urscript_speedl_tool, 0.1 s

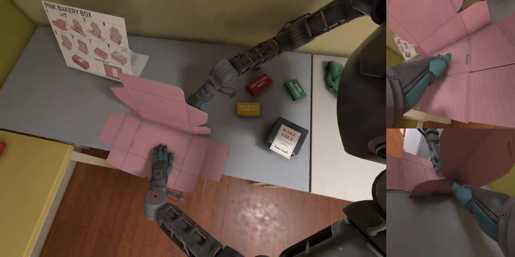R -45 735 323, -14 99 -7, -88 -15 -46, 29, tips 55 104 74, 27 142 99, 5 153 102, -18 145 98. L -184 789 77, -4 99 13, 15 14 -98, 30, tips 55 -104 74, 26 -143 96, 4 -153 102, -18 -145 97. Base. Camera 1545, -8 95 31, 100 9 0

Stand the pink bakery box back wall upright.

speedl(in_tool([0.000, 0.000, 0.000, 0.00, 0.00, 0.00]), a=5) # right
rq_move(179) # right
set_thumb([0.000, 0.000, 0.000]) # right
set_index([0.000, 0.000, 0.000]) # right
set_middle([0.000, 0.000, 0.000]) # right
set_ring([0.000, 0.000, 0.000]) # right
speedl(in_tool([0.000, 0.000, 0.000, 0.00, 0.00, 0.00]), a=5) # left
rq_move(216) # left
set_thumb([0.000, 0.000, 0.000]) # left
set_index([0.000, 0.000, 0.000]) # left
set_middle([0.000, 0.000, 0.000]) # left
set_ring([0.000, 0.000, 0.000]) # left
set_base([0.000, 0.000, 0.00])
